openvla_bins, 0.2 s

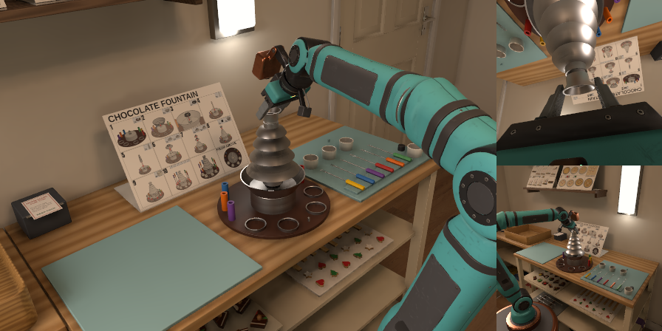R 58 -143 1182, -37 43 82, -79 32 -52, 56. Camera 729, -5 -88 -47

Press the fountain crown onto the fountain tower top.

128 129 129 128 128 128 108
